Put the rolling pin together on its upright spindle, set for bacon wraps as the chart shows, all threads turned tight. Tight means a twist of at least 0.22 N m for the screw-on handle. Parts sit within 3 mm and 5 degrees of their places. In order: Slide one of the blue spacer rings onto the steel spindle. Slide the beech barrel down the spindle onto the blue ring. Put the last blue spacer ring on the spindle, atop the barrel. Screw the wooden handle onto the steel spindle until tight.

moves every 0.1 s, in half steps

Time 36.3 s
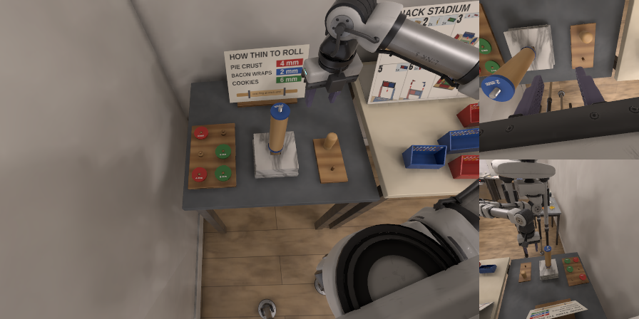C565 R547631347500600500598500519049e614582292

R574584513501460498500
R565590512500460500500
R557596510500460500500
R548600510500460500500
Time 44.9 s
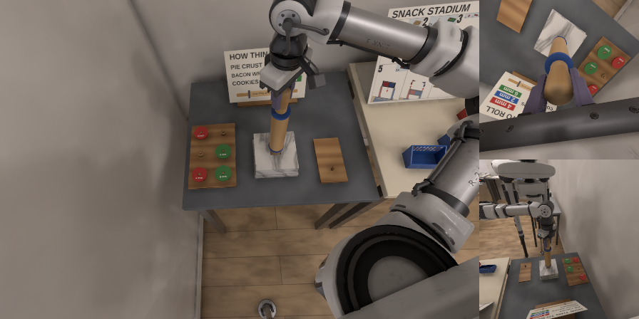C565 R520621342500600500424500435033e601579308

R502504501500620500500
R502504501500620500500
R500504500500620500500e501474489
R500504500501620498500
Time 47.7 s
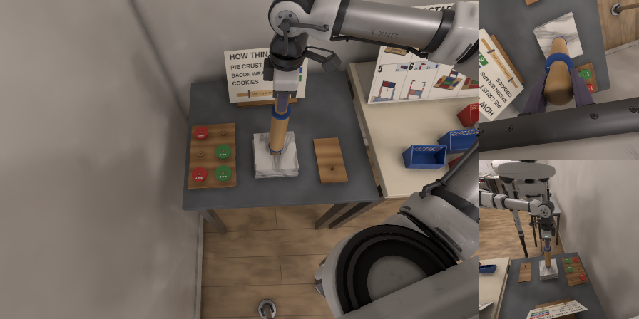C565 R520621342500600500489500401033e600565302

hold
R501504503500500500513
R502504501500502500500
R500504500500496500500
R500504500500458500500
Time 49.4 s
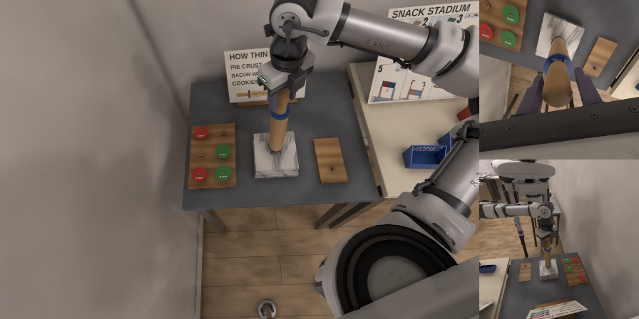C565 R520622342500600500577500563046e601579307

R500500500501382498500e501494498
R498500499500382500500e498496499
R500500500500382500500e501498498
R500500500500384500500e501496498
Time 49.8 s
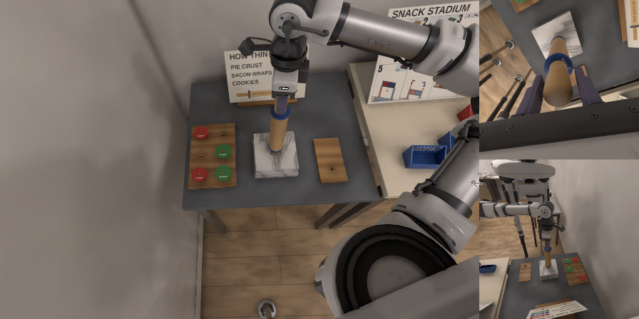C565 R520622342500600500504500600046e601578307

R500500500500384500500
R500500500500382500500e499492497
R500502500500382500500
R500500500501382498500e499504502
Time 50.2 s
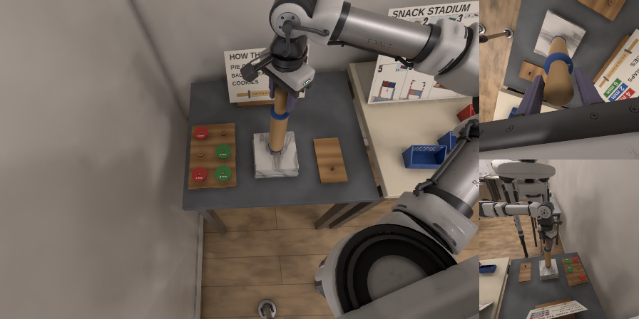C565 R520622343500600500429500571046e601578307

R500500500500382500500e500500500
R500500500500384500500
R501500498500384500500e499492497
R500500500501382498500e498494499
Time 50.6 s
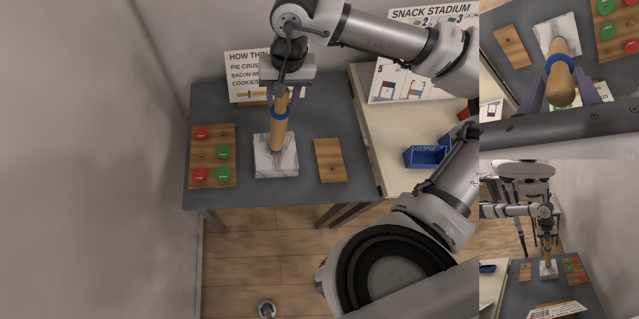C565 R520622342499600500400499495046e601579307

R500498500501382498500
R500500500498382499500
R500502500498390499477
R500502500500428500500
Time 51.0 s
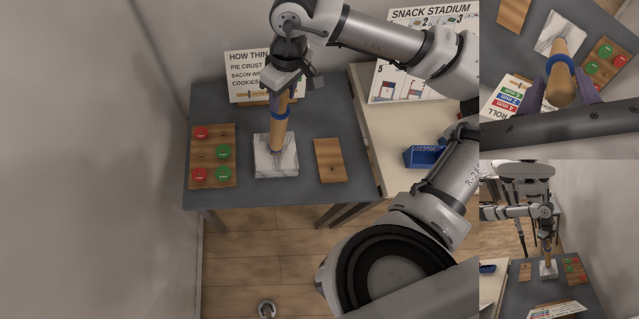C565 R520622342500600500435500424046e601584309

R500500500500476500500
R500498500500538500500
R500500500500588500500
R500500500500612500500
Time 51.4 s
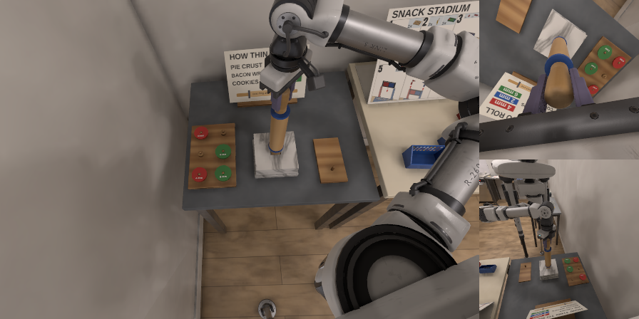C565 R520622342500600500424500435032e601582308

R502500501500618500500
R502500501500618500500e502454483
R500500500500618500500
R500500500503618499500
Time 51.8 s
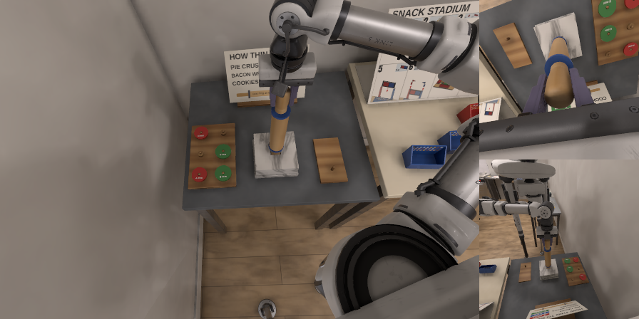C565 R520622342500600499401500513032e601574305

R500500500503618499500
R501500503500616500500e499474488
R501500503500616500500e498488495
R502500501500618500500e500500500
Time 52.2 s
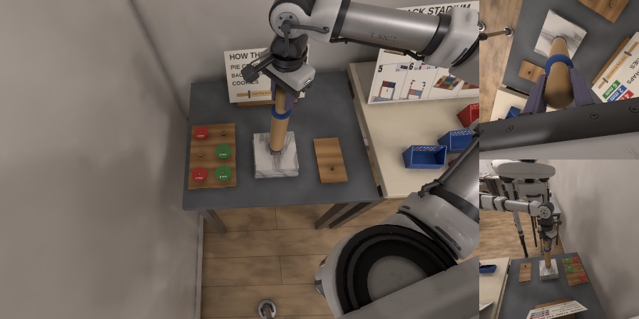C565 R520622342500600499443500582032e600568303

R500500500502618501500e500500500
R500500500503618499500e502504501
R500500500503618499500e500500500
R501500503503618499500e497490496
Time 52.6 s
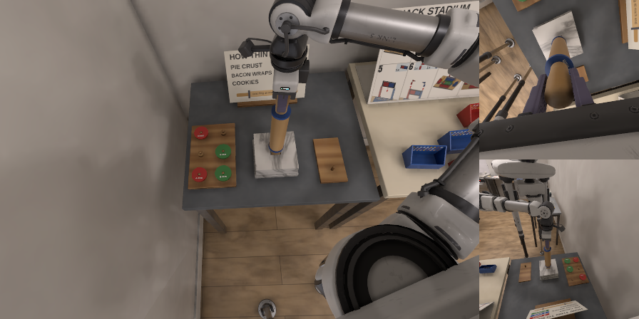C565 R520622342500600499523501597032e601569303

R501500503503616499500e499494497
R502500501503618499500e499494497
R500500500503618499500e500500500
R502500501503618499500e498496499
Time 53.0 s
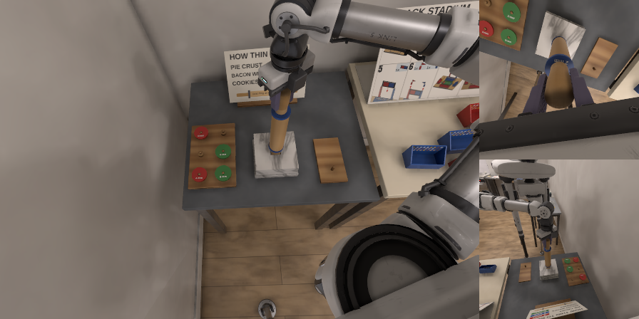C565 R520622342499600499587501549032e601568303

R501500503501616498500e499502502
R502500501501618498500e498496499
R500500500501618498500e499500502
R500500500501618498500e497488496
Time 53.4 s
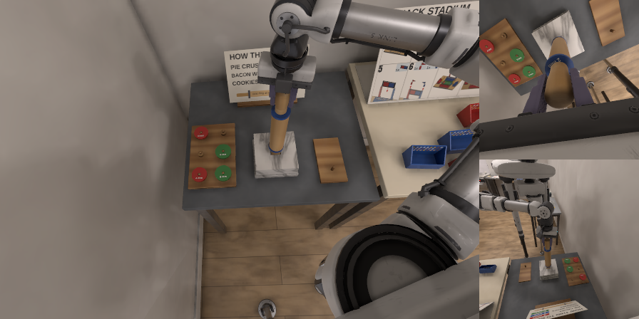C565 R520622342499600499595501468032e601569303

R500500500501618498500e497496501
R502500501501618498500e496492498
R500500500501616498500e498504504
R500500500500618500500e498494499
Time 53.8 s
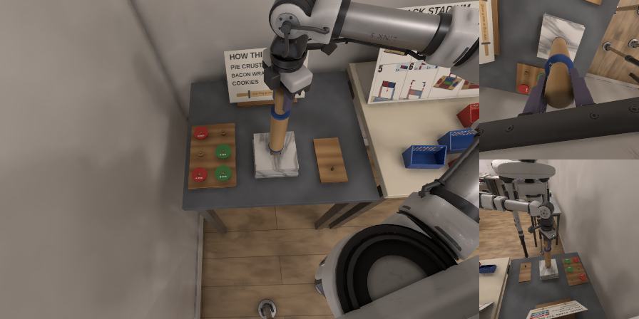C565 R520622342500600500540500408032e601568303

R500500500500610500500
R502500501500572500500
hold
hold
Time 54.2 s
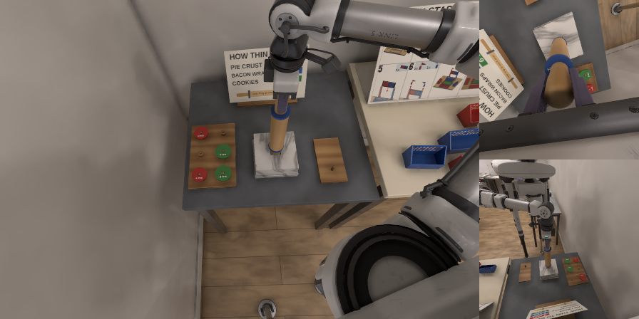C565 R520622342500600500489499401032e600564302

hold
R500500500500502500514
R500500500500498500500
R500500500501458498500
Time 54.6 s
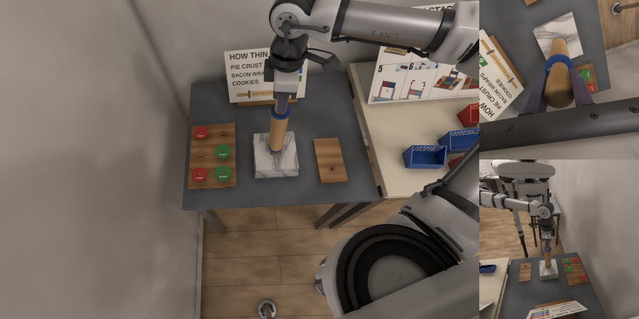C565 R520622342500600499491499400032e600564302

R500500500501412498500e504536515
R500500500500388500500
R500500500500384500500
R498500499500382500500
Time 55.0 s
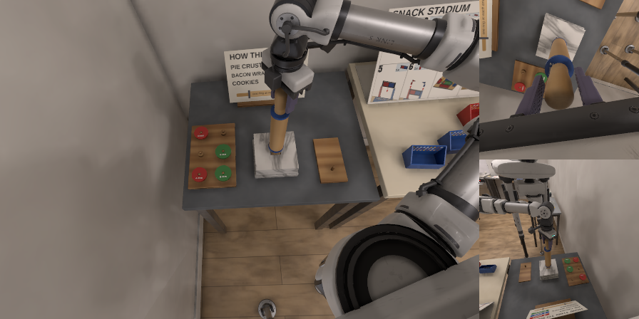C565 R520622342500600500564500423046e601572305

R498500499500382500500e500546518
R500500500500382500500e500536513
R500500500500382500500e501508503
R500500500501382498500
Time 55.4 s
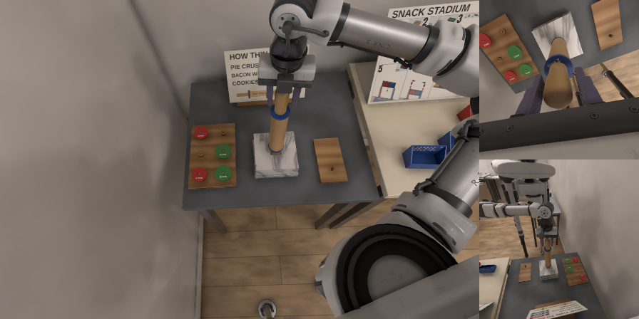C565 R520622342500600500600500496046e601578307

R500500500501384498500e499492497
R500500500500384500500e501498498
R500500500500382500500e502494496
R500500500500382500500e500500500
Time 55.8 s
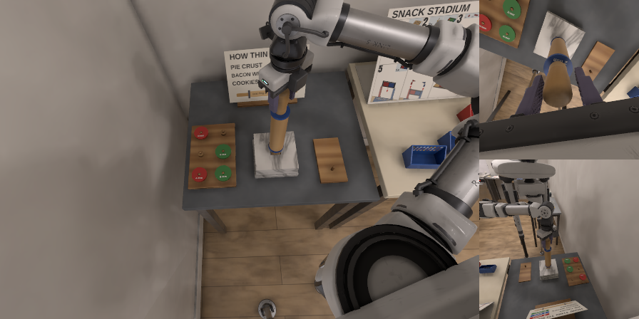C565 R520622342500600500570500571046e601578307

R500500500500382500500
R500500500498384499500e500500500
R500500500498382499500e500498500
R500500500500382500500e502492496
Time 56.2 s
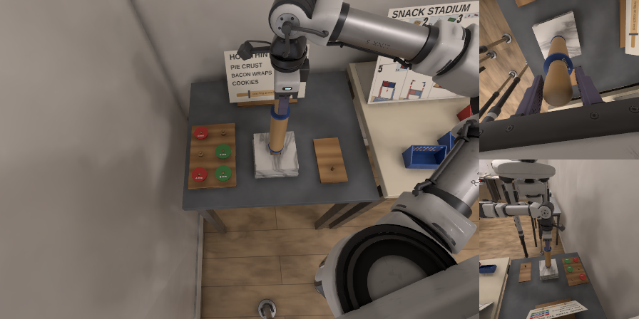C565 R520622342500600500494500600046e601578307

R500500500500382500500e500500500
R500500500500384500500e500502500
R500500500500384500500e501498498
R500500500500382500500
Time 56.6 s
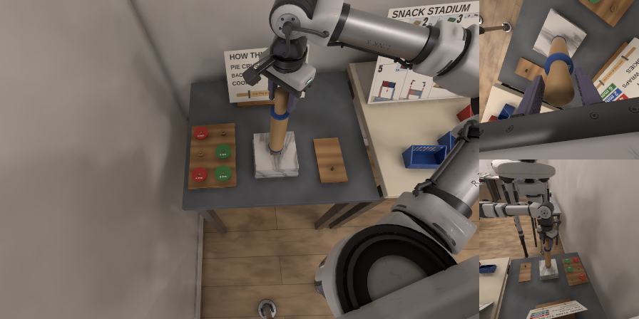C565 R520622342500600500422500563046e601578307

R500500500500382500500e500500500
R500500500500382500500e498496499
R500500500501384498500e500498500
R500500500500384500500e498496499
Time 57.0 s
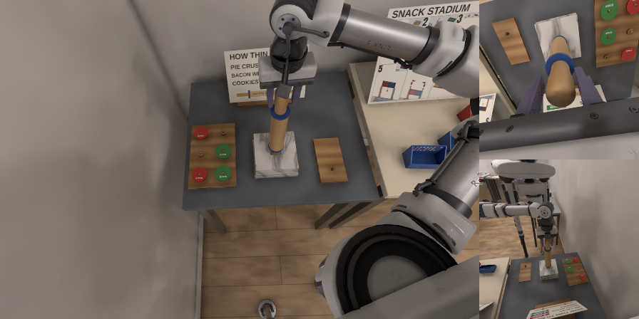C565 R520622342500600500401500485046e601579307

R500500500498382499500
R500500500500382500500
R498500499500390500476e497528512
R500500500500426500500
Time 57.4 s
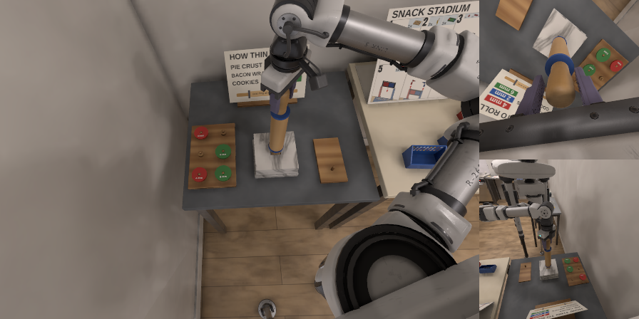C565 R520622342500600500441500419046e601583308

R500500500501474498500
R500500500500538500500
R500500500500588500500
R502500501500614500500
